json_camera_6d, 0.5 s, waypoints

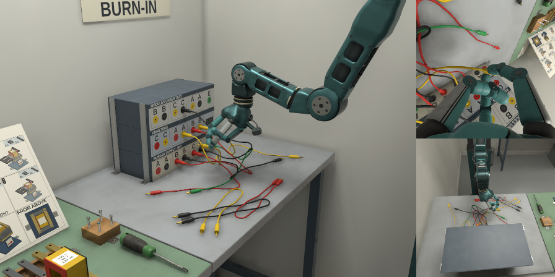R 14 21 1296, -64 77 6, -71 -55 -43, 19, tips 0 30 106, 11 6 150, -10 6 150. Base. Camera 1441, -1 -94 -34
{"arm": {"position": [0.014, 0.021, 1.296], "rotation": [0.297, 0.321, -0.899, -0.713, -0.552, -0.433], "gripper": 0.019, "thumb": [0.000, 0.030, 0.106], "index": [0.011, 0.006, 0.150], "middle": [-0.010, 0.006, 0.150]}, "base": [0.000, 0.000, 0.000]}

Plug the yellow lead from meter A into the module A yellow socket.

{"arm": {"position": [-0.007, 0.016, 1.311], "rotation": [0.296, 0.322, -0.899, -0.713, -0.552, -0.432], "gripper": 0.019, "thumb": [0.000, 0.030, 0.106], "index": [-0.010, -0.006, 0.134], "middle": [0.011, -0.006, 0.134]}, "base": [-0.027, 0.000, 0.000]}
